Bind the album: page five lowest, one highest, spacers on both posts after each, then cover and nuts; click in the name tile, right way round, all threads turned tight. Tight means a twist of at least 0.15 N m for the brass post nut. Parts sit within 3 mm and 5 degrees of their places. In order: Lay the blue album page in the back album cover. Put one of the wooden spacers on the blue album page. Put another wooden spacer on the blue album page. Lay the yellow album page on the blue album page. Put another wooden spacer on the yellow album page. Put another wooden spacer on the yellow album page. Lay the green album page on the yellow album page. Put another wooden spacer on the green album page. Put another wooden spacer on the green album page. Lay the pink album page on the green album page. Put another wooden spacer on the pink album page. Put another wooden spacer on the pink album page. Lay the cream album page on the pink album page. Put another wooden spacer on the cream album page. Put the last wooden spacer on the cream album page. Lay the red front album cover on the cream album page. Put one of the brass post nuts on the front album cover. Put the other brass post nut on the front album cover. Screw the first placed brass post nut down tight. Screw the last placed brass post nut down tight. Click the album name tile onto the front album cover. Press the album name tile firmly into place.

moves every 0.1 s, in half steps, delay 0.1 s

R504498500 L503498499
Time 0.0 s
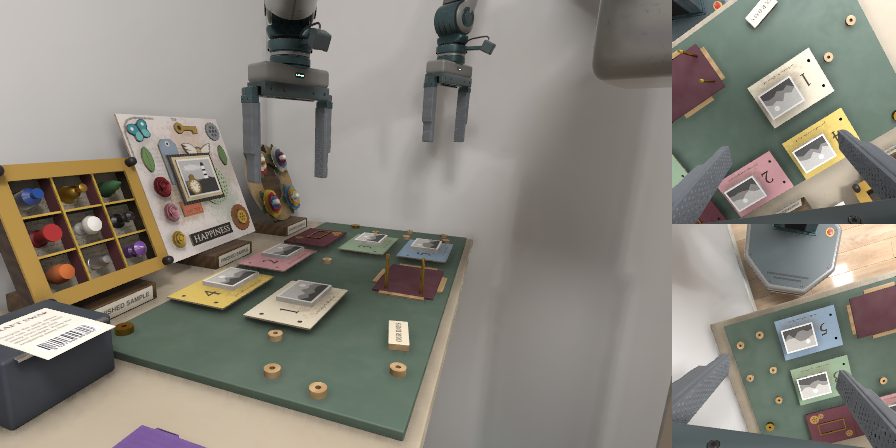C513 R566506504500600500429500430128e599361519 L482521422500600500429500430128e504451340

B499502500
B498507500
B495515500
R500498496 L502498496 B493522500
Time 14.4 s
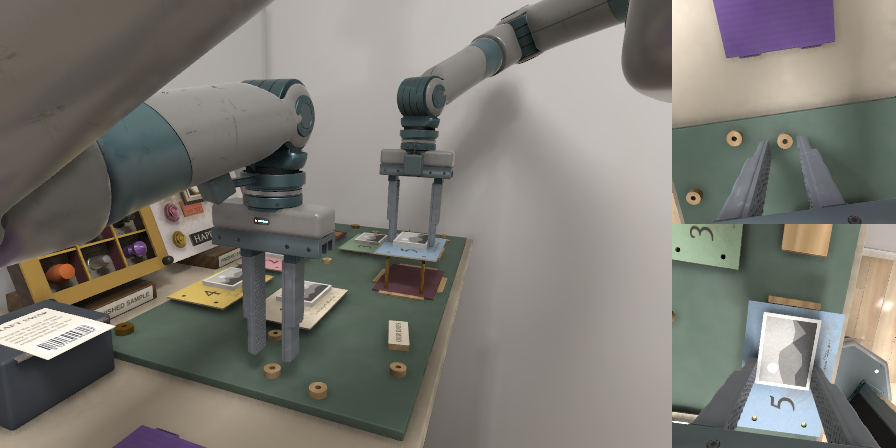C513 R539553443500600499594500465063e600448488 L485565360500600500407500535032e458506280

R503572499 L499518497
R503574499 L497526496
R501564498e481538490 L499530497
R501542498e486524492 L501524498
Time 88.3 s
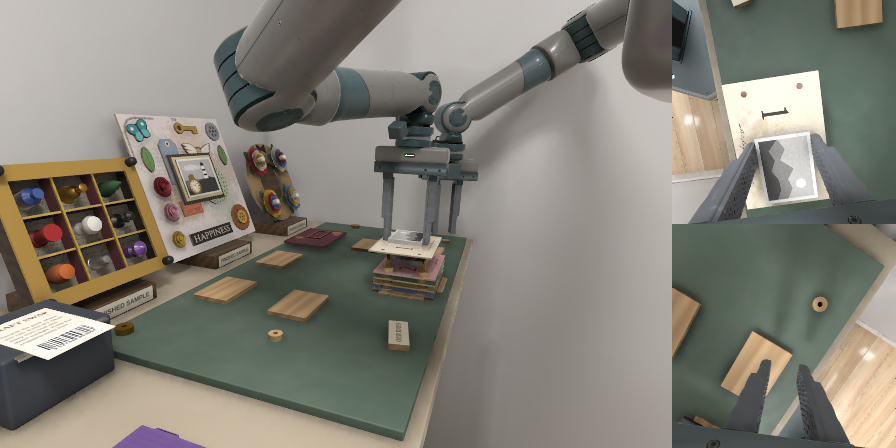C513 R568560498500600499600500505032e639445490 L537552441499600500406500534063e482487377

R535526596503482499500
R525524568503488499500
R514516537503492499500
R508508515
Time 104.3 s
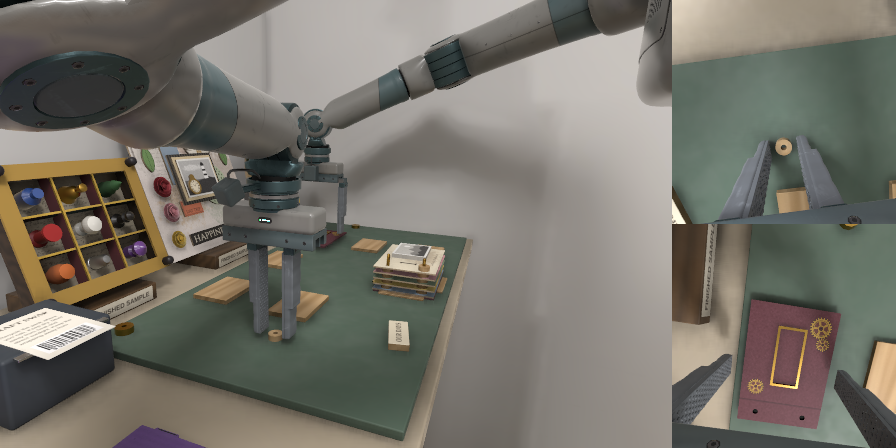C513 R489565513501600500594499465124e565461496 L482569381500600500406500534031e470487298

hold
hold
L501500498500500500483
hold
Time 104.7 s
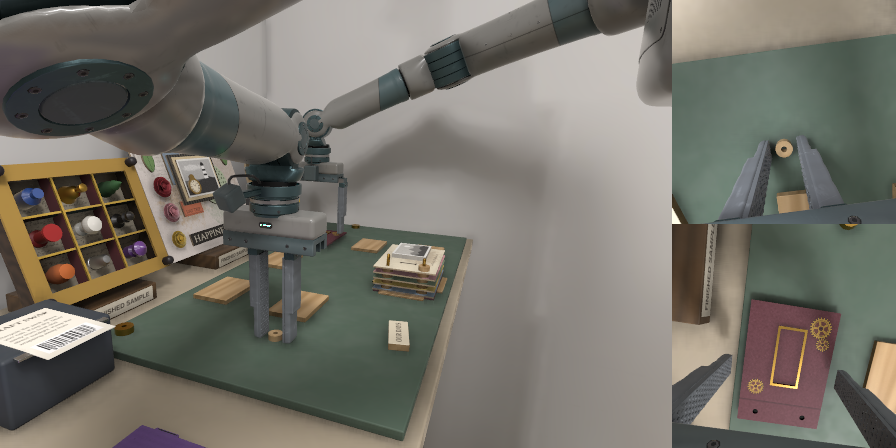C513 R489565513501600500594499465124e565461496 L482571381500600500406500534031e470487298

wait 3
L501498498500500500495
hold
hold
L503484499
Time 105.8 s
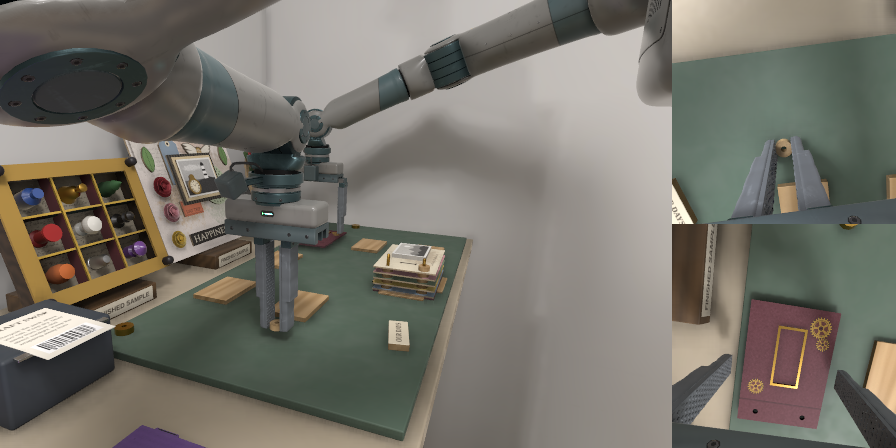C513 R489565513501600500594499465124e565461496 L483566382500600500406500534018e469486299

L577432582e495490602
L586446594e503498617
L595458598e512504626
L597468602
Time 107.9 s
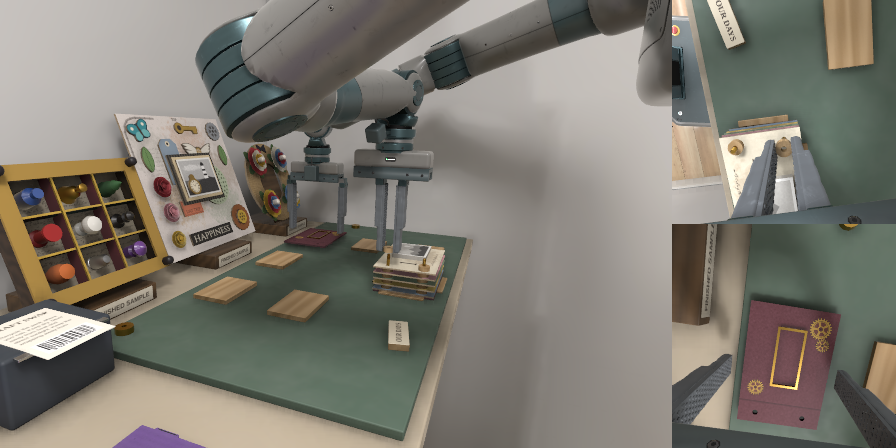C513 R489565514501600500594499465124e565461496 L526553429500600500406500534018e483489356

R507506495 L502522496
R507520495 L501526498
R506530497 L501526498
R504528497 L500520496
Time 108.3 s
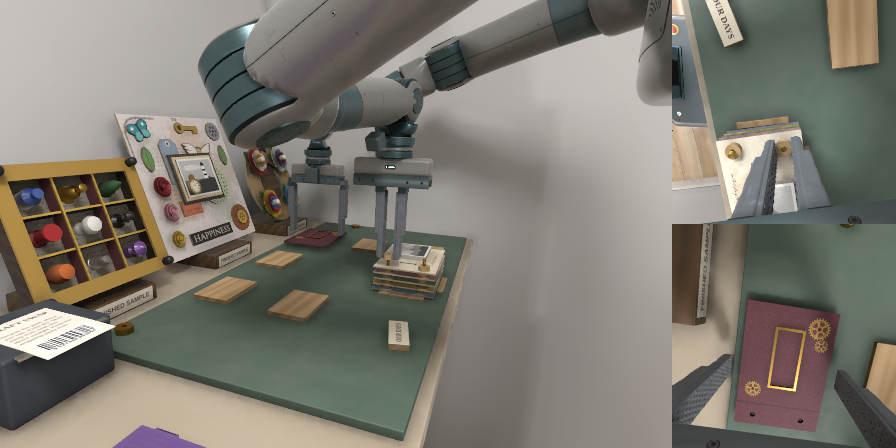C513 R490567513501600500594499465124e565462496 L526556429500600500406500534018e484491355

R502518496 L500512496
hold
hold
hold
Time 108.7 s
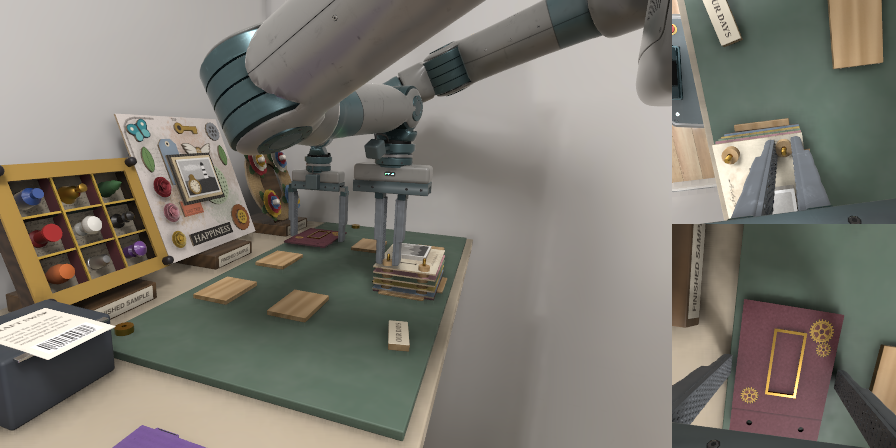C513 R490570513501600500594499465124e565464495 L526559429500600500406500534018e485492355

R501498498502500501482 L501498498500500500511
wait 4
R502496496500500500495
hold
hold
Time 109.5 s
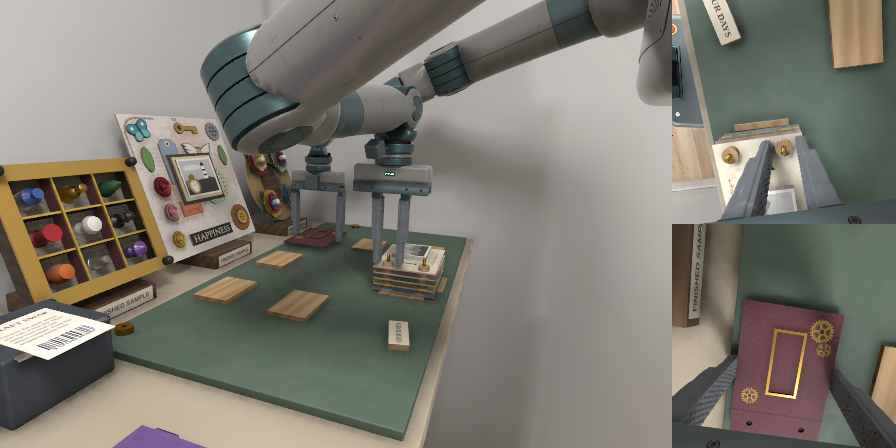C513 R490570513500600500594500465109e565465495 L526559429500600500406500534029e485492355

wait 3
R503494495 L500498496
hold
hold
L502498496
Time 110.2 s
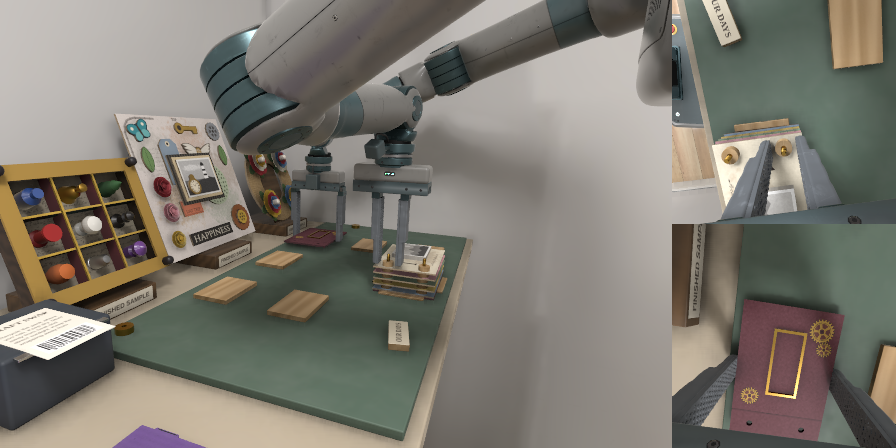C513 R490570513500600500594500465109e565464495 L526559429500600500406500534029e485492354

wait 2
R503484495 L502486496
R505470491 L498472495
R517450473 L482456488500496500500
R536438449e537444538 L460450477500492500507
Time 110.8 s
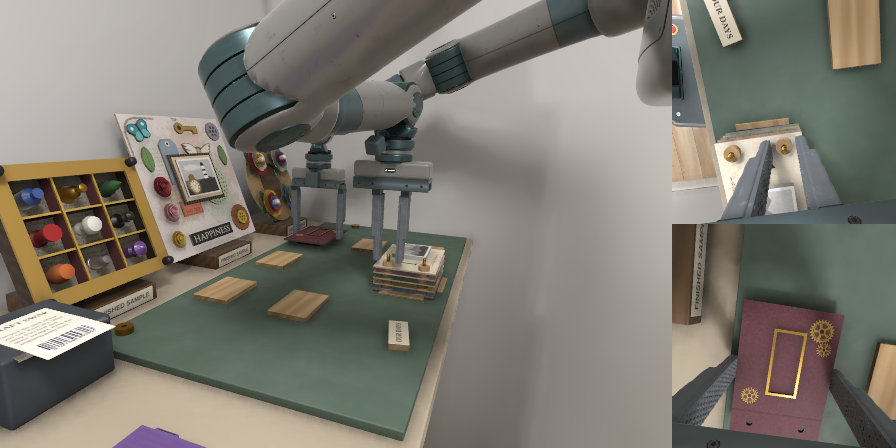C513 R491568513500600500594500465109e566463496 L526556429500600500406500534029e484491355

R554438425e551438545 L429464462500482500500
R569446405e556440544 L405482449500472500500e455480428
R578456392e553450537 L385500439500466500500
R581464387e548460530 L376508436500462500500
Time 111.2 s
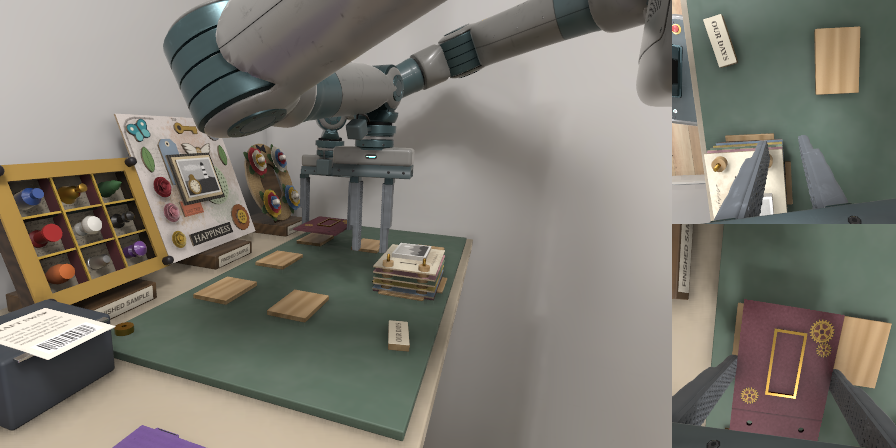C513 R497560504500600501594501465109e574453503 L517551424500600500404500526036e479488348

R585472384498498499500e541468524 L374514435500460500500
R585476384 L374516435499460502500
R587482383 L376518436499460502500
R585484384 L374516435499460502500
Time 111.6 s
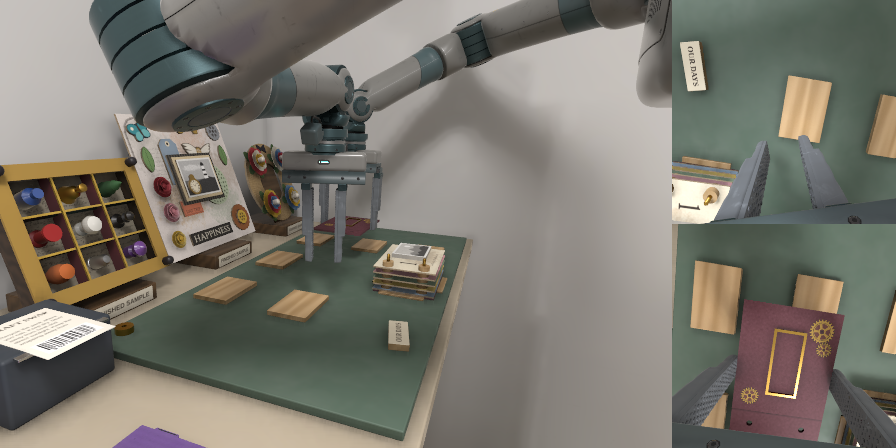C513 R511555484499600501594501466109e582447508 L495554413501600500400501503036e473487333

R585488382 L374518435502460501500
R585490384e504496502 L372518434502460501500
R585492384 L374520435502460501500
R582494385 L374518435499460502500
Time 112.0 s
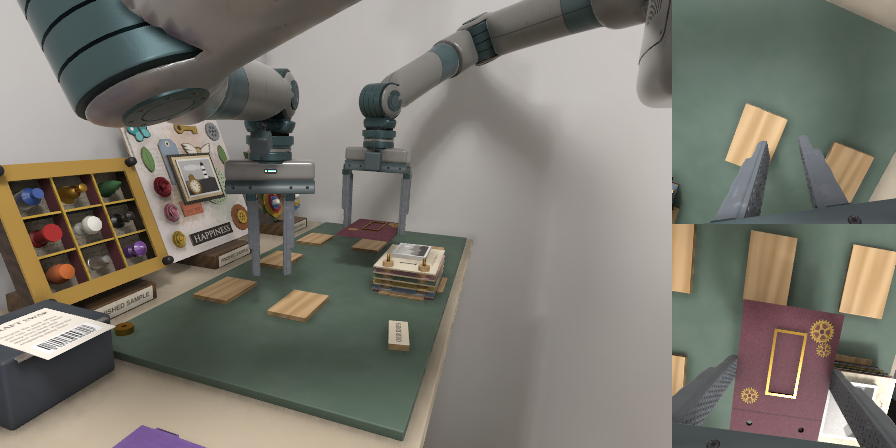C513 R524553466499600501594501466109e586446510 L475557403501600500402501481036e470486320

R580498389 L376520436499460502500e492486451
R575500397 L376520436499460502500
R562502418 L376520436499460502500
R544504439 L376520436499460502500
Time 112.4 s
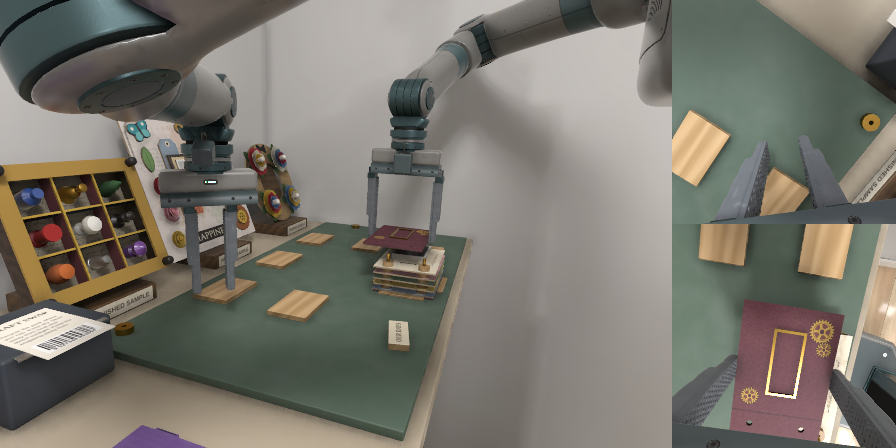C513 R535553451499600501594501466109e584447509 L457560395501600500407501462036e468484311

R525502466 L381520439501462503500
L388520442501464503500
R506500492500498500500 L412516453502470501500
R504498497 L438512467502478501500
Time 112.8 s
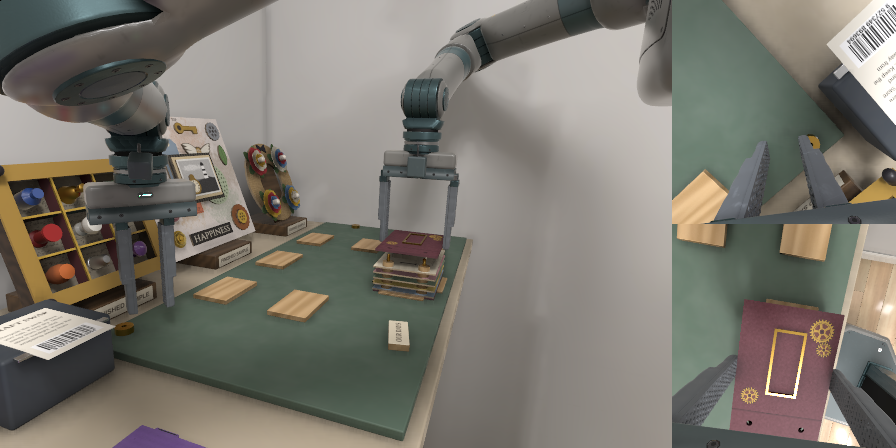C513 R540553444500600500594500466109e582450508 L438563385500600500417500444036e468483306

L465506481
hold
L495498497499498502500
hold
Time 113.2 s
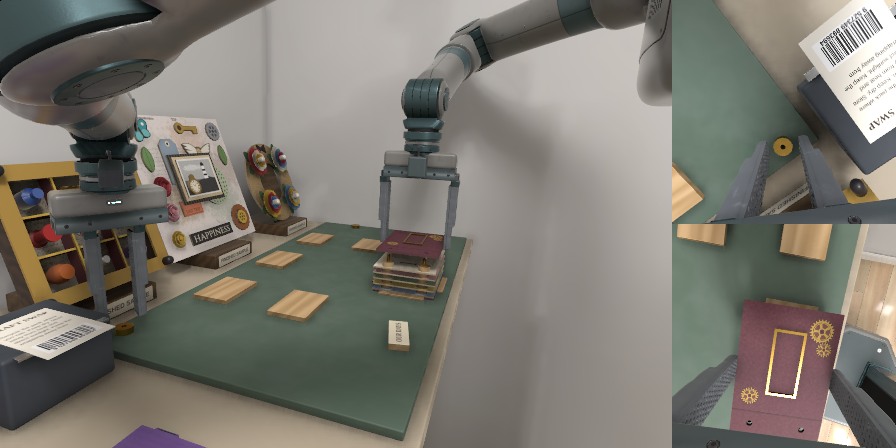C513 R540553443500600500594500467109e582450508 L429565381501600500423501436036e468483306

hold
hold
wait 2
R502500501 L504498502
hold
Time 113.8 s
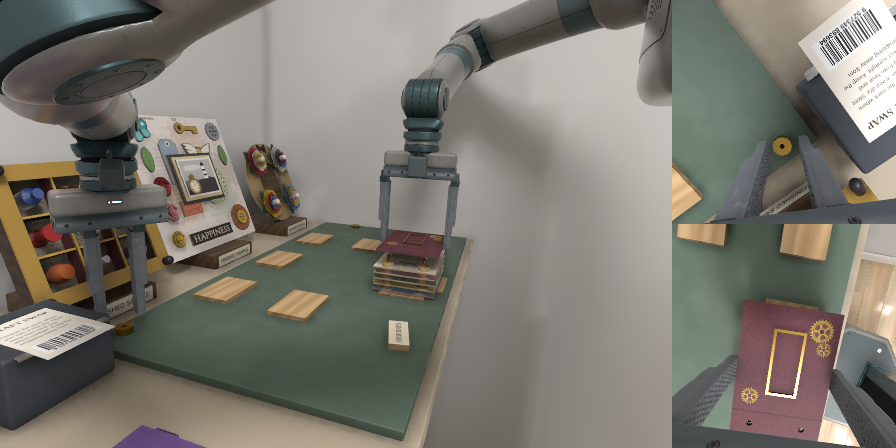C513 R540553443500600500594500467109e582450508 L429565381500600500423500436036e468483306

hold
R503500499
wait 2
R500498496500502500500
R498498490
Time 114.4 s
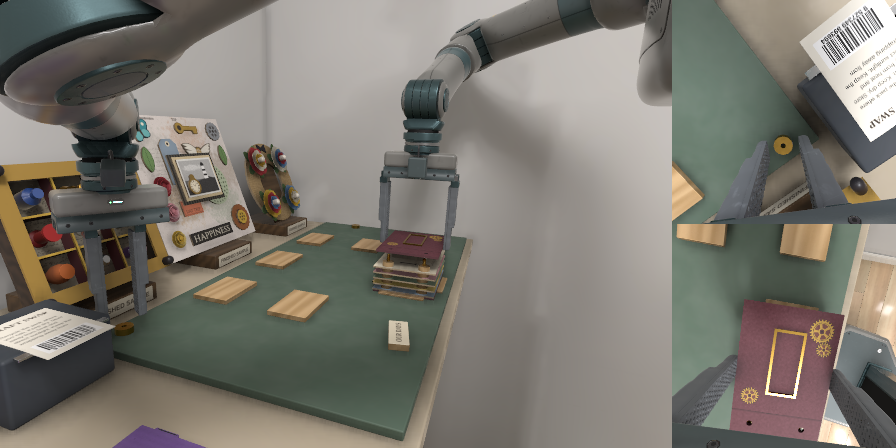C513 R540554444500600500594500467109e582450508 L429565382500600500423500436036e468483306

hold
R499500493
R500504496 L501500503
R501508498 L501506507
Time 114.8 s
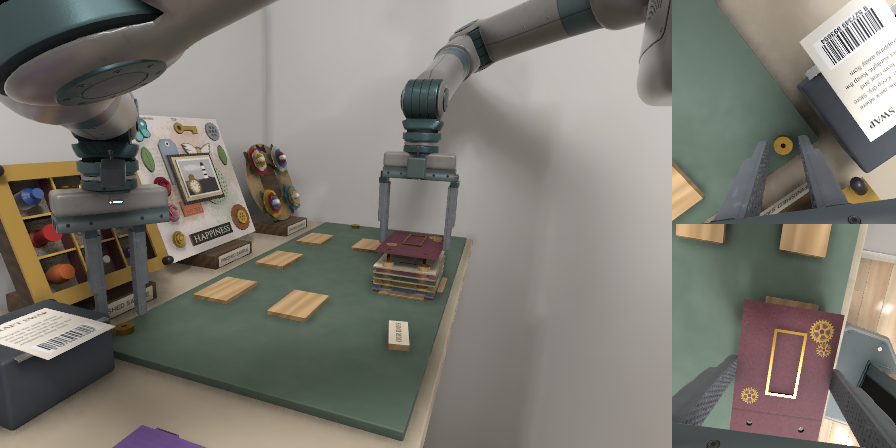C513 R540554443500600500594500466109e581450507 L429565382500600500423500436036e468483306

R503516499 L501520507
R503522499 L501532503
R503520499 L501530498
R503514499 L501520498
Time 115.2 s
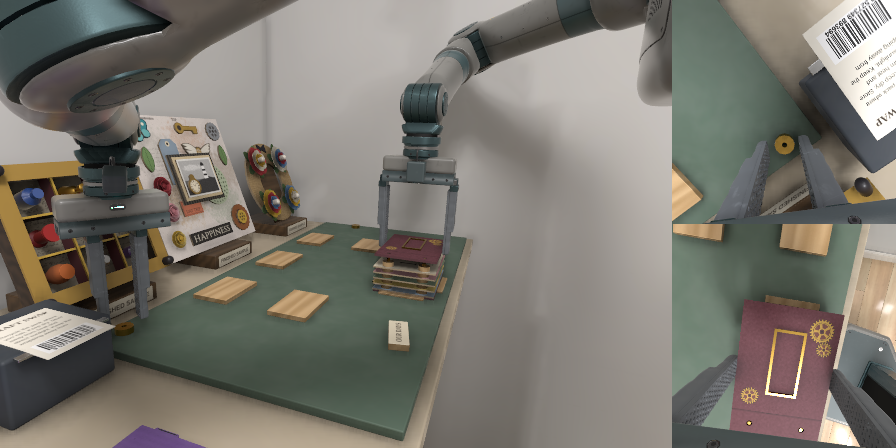C513 R540556442500600500594500466109e581452507 L429568383500600500423500436036e468485308

L503510499
hold
hold
R503502499501500498512 L503498499500500500478
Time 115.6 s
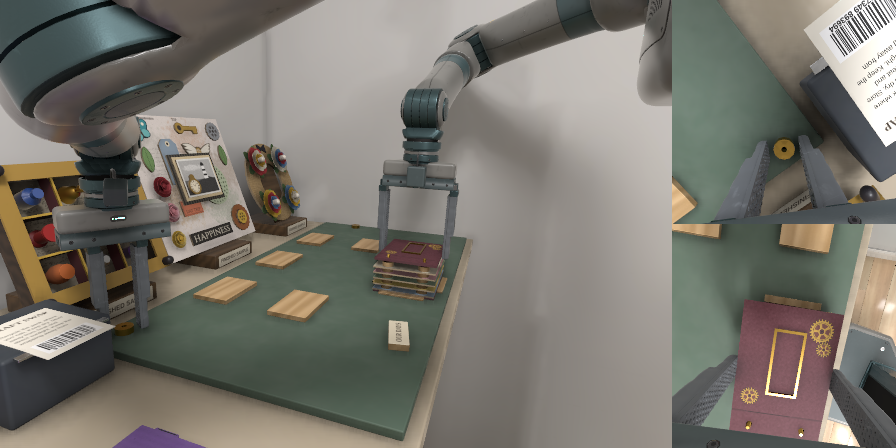C513 R540558442499600500594501466110e581453507 L429571382500600500423500436036e469486309

hold
hold
hold
hold
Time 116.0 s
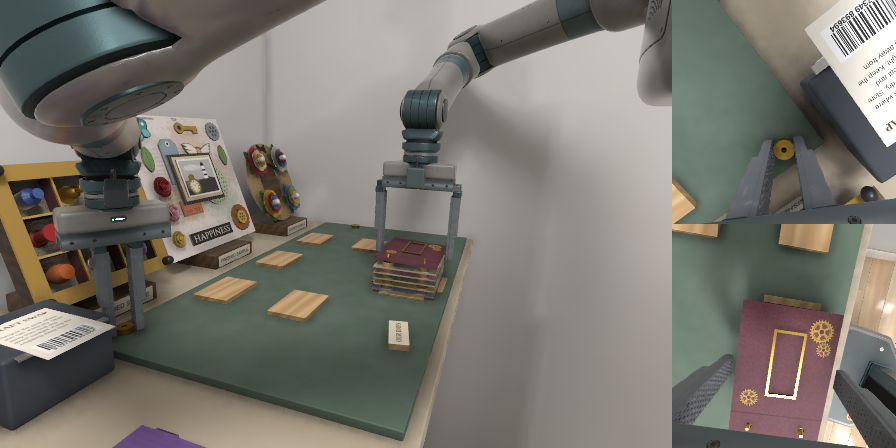C513 R540558442500600500594500466121e581454507 L429571383500600500423500436023e469486309

L501498498
hold
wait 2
R500484500 L504484500
R496470507 L510468503500498500500
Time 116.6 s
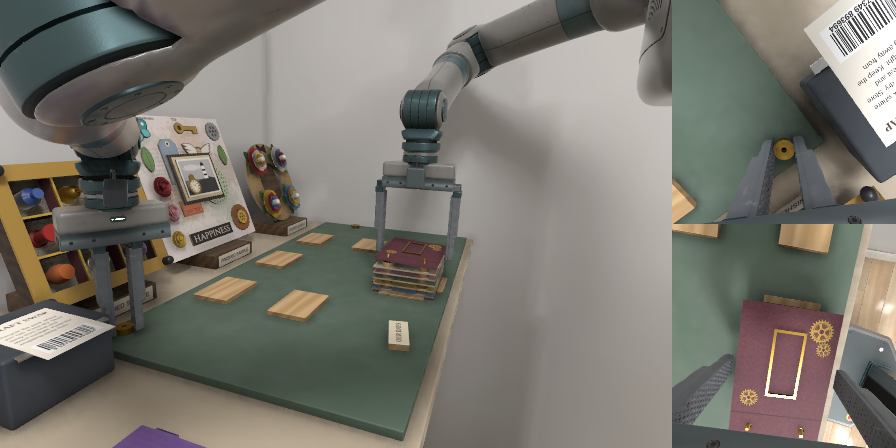C513 R540558442500600500594500466121e581453507 L429571382500600500423500436023e469486309

R481458531 L531446514500488500500e491478495
R467454557500506500500 L561434526500474500500
R457462581500532500500 L591434542500462500500
R451474596500562500460e534476516 L611444550500452500500
